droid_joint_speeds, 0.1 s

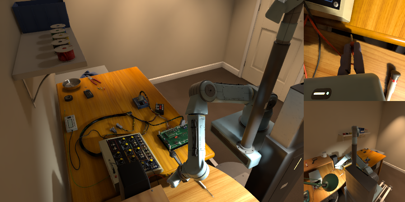R joints -82 67 43 93 -116 87 -62, -10 580 23, 54 26 -80, 42 -91 -1, 7. Torso joints 480. Camera -519 902 896, 74 -33 -58, -42 -91 -2

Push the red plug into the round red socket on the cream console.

[0.21, -0.29, 0.26, 0.06, 0.24, -0.04, 0.31, 1.00, 0.000]
